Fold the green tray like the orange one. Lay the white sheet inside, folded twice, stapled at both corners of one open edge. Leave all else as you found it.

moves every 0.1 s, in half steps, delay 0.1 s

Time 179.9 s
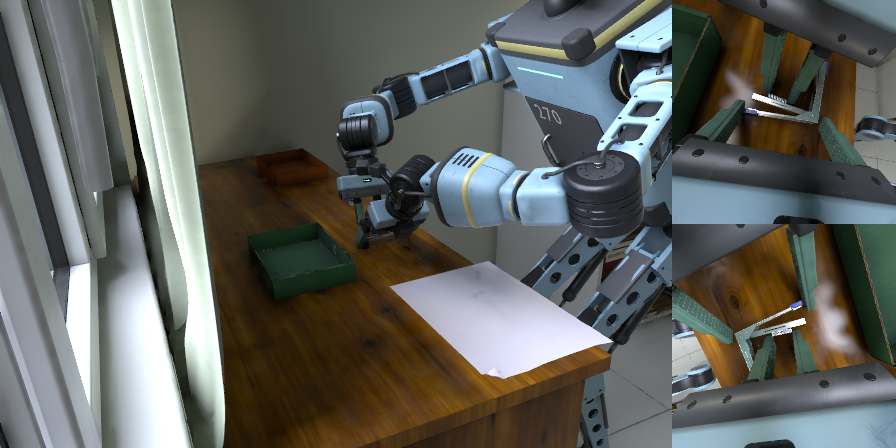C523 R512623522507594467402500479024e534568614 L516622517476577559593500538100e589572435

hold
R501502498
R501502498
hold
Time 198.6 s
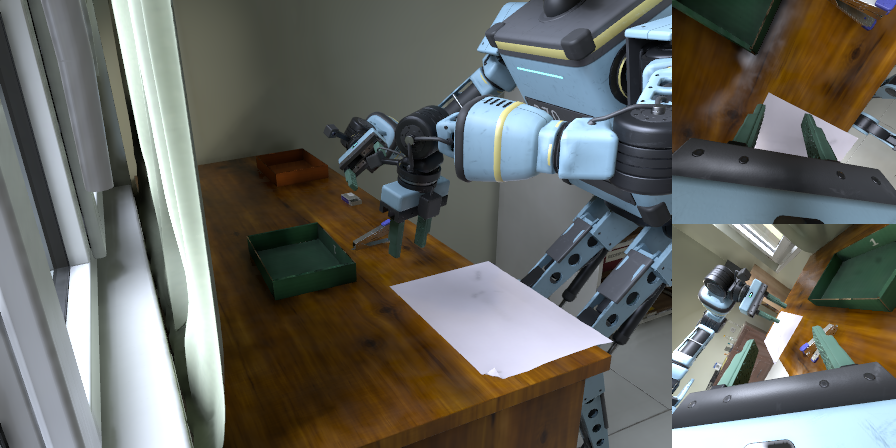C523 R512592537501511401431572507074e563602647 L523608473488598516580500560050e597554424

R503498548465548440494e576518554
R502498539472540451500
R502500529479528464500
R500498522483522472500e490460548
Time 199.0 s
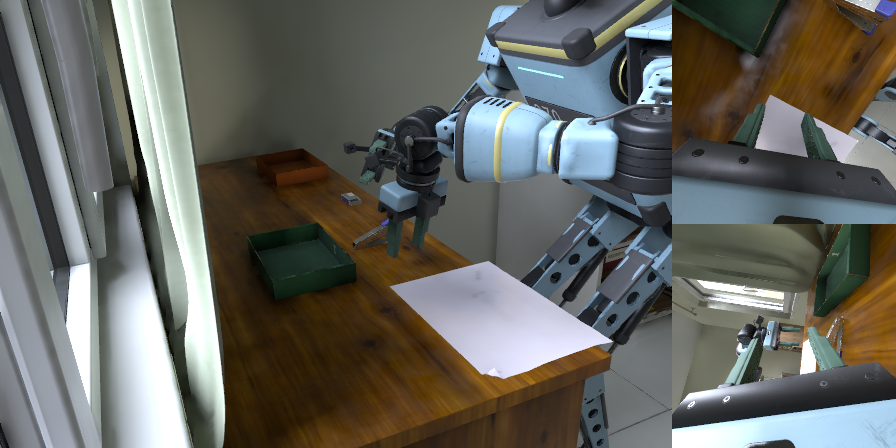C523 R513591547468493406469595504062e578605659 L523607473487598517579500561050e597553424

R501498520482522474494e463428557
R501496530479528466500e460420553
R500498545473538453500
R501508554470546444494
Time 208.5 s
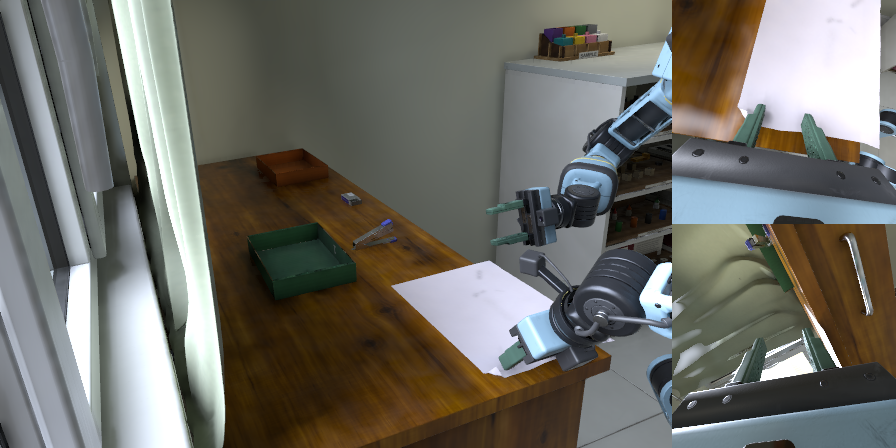C523 R569613499408500462509598480050e662599585 L557623413476578557593500538050e626564331

R502554445591502537500e464528459
R473536453557500524500
R443508465522500509490
R454474480
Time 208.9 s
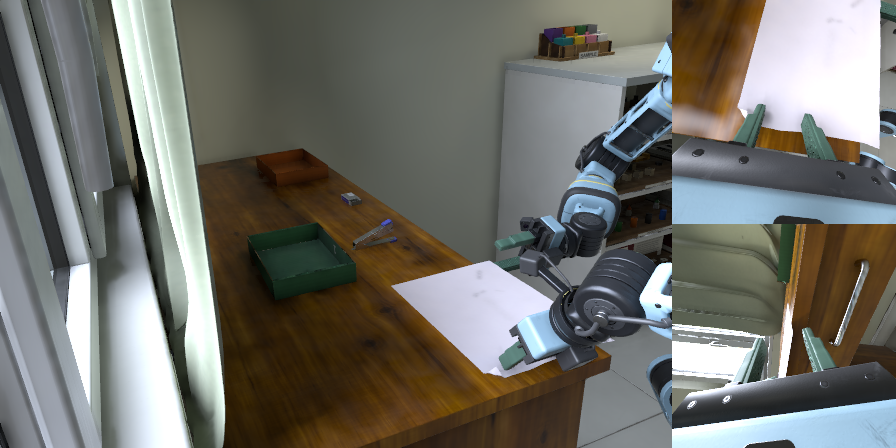C523 R566622488407500463487594531050e654605576 L557623413476578557593500538050e626565331

R478452491500500500484
R472466489
R453494482498500499482
R461512485
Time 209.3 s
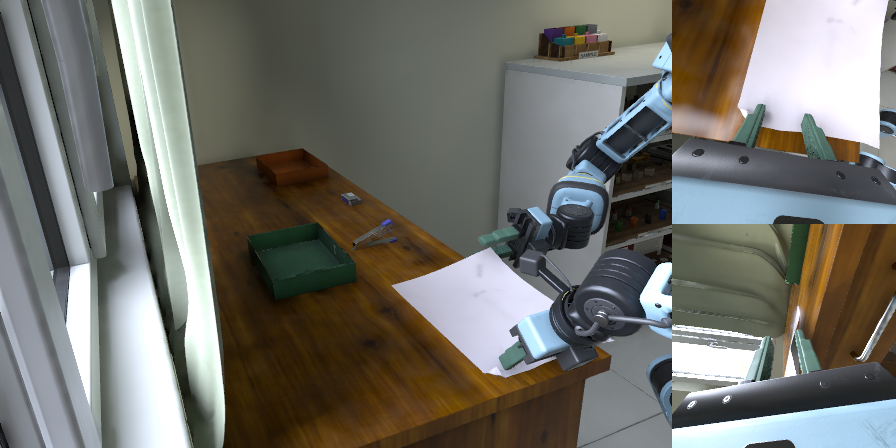C523 R558616485407500463487594532023e647605573 L557623413476578557593500538050e626565331

R485516494501500498484
R500516500
R502514501
R500508500
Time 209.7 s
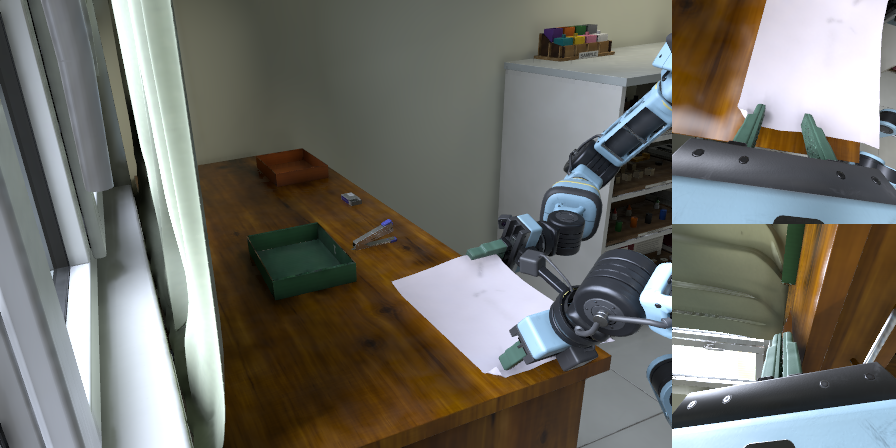C523 R555619483407501463488594532002e645606569 L557623413476578558593500538050e627565331

hold
hold
hold
R506462485529500513500
R511422470561500525500e450462509
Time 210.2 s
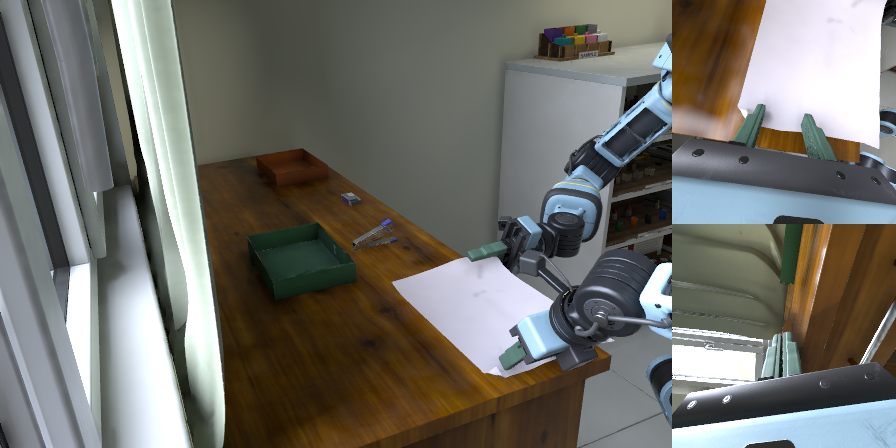C523 R555619483407501463487593534002e645606569 L557623413477578558593500538050e627565331

R517410455574500530500e434456500
R521422444577500529500
R526434431579500530500
R529442423580500532500
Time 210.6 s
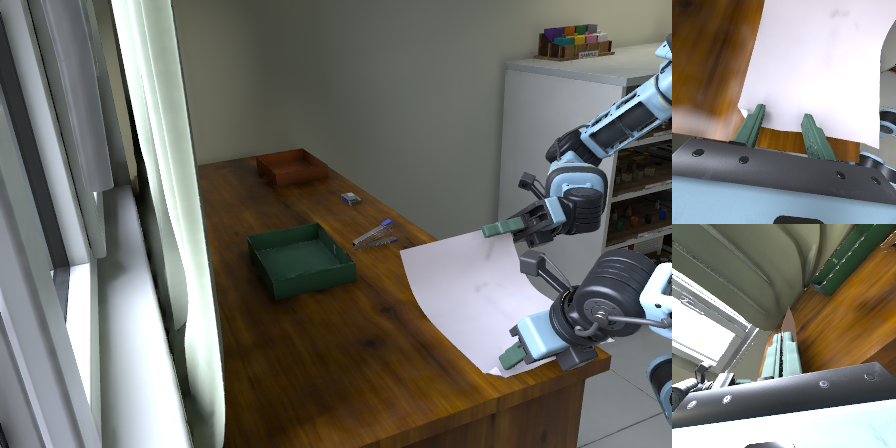C523 R559601473407500463470557576002e633599568 L557623413477578558593500538050e627564331

R533456414578500532500
R535470408578500532500
R536486405579500530500e438480410
R536500405579500530500e444478404
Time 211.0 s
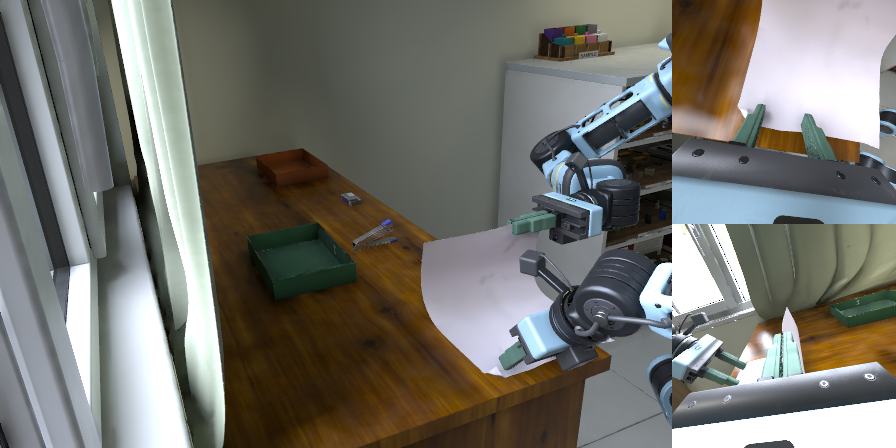C523 R566593454407500463463499593002e619595555 L557623413477578558593500538050e627564331

R536516407579500530500e459482401
R536530411578500532500e469486401
R533542418578500532500
R528556427579500530500
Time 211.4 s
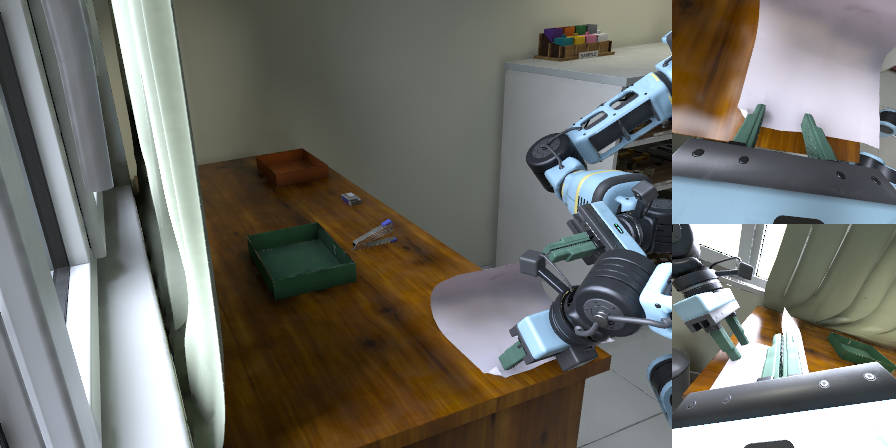C523 R574597435407499463470441575002e610591533 L557623413477578558593500538050e626564331

R523568438579500530500
R519576450579500530500e499490429
R513576466573500528500e501490441
R508570479565500525500
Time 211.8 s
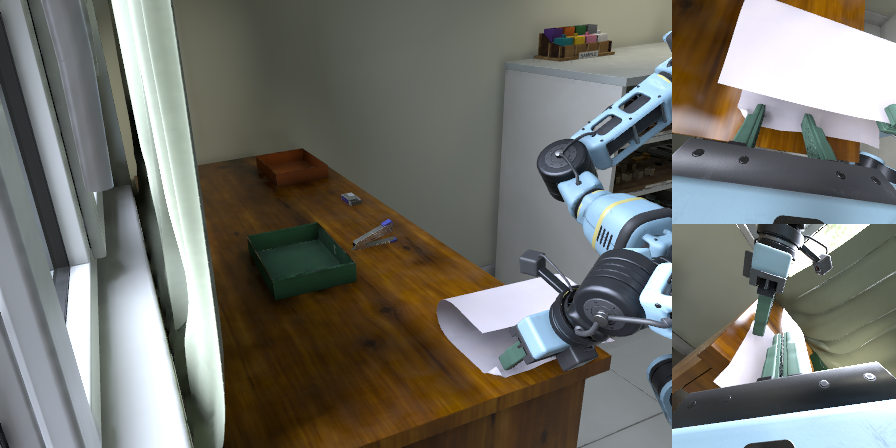C523 R579611422407499463489405529002e609590516 L557623413477578557593500538050e626564331

R504556491547500516500
R501540496525500507500
R500522500509500504500
hold
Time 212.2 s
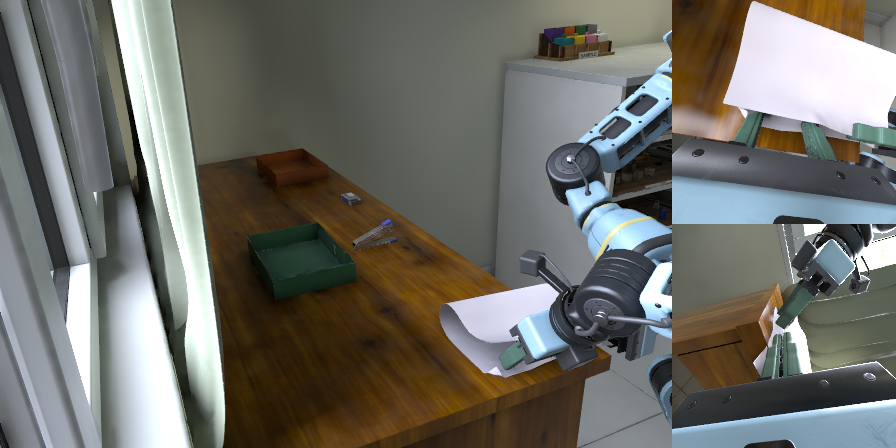C523 R580620420407499463501400501002e610590509 L557623413476578557593500538050e626564331

hold
hold
L500496496
R499512502 L504484489498500499500
L510460468493500497500
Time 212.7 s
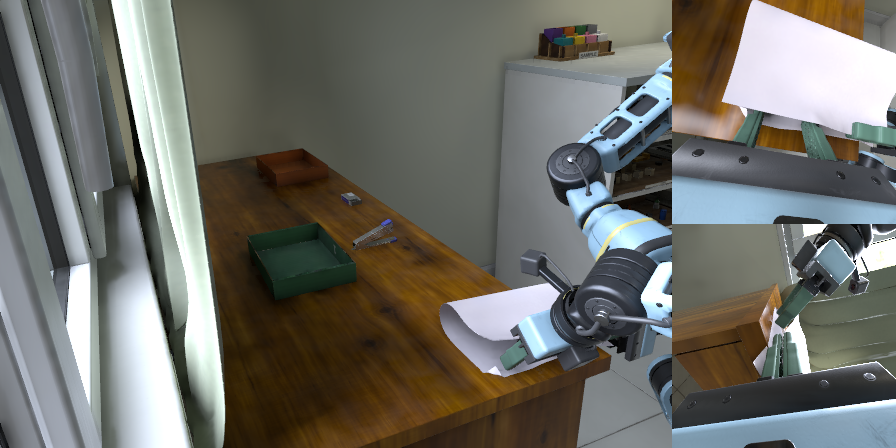C523 R580620420407498463502400501002e610590508 L557623413477579557593500538050e627564331

L518438451485500494500
L511418470482500491500
L500414504480500490493
L487434544479500492500e440476535
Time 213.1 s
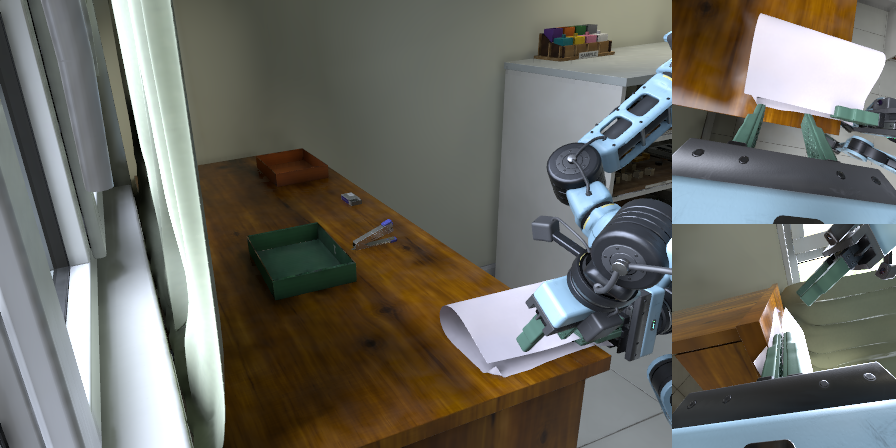C523 R580620420407498463502400501002e610590509 L560608406480585549593500538050e629558327

L479460573479500492492e415484560
L476484591482500491500e406492578
R499510502 L476496598482500491495
L476504598481500493500
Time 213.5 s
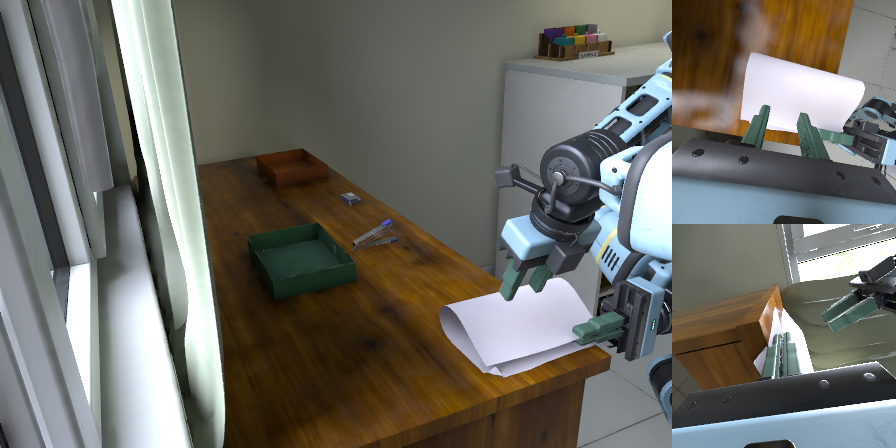C523 R580620420407498463502400501002e610590509 L556600422486592536593500538033e614554339

L476510591481500493500
L482540570481500493500
L488568543483500494500
L495574518489500496500e487524536
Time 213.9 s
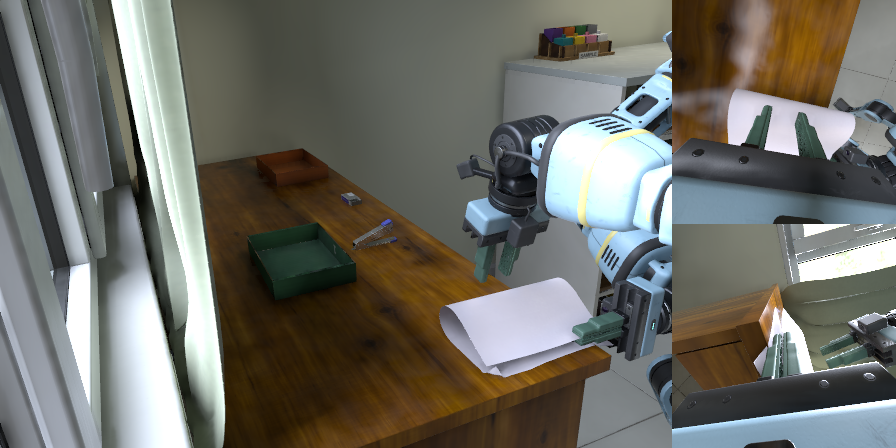C523 R580620420407498463502400501002e610590509 L552606440491597522593500538033e598555359

L496560505e497518514
L498552499
L500548500500500500500
L498536499491500496500
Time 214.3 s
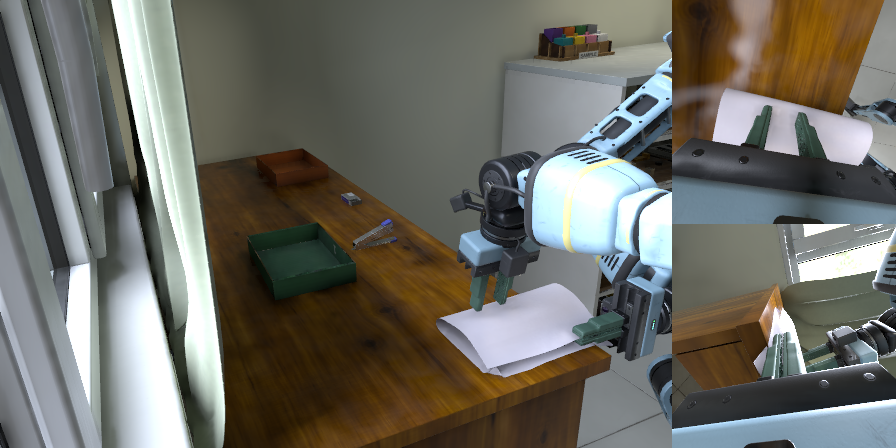C523 R580620420407498463502400501002e610590509 L551619441492598519593500538033e596559364

L498524499480500490500
L497516501475500488500
L499514502476500491500
L500514500485500494500
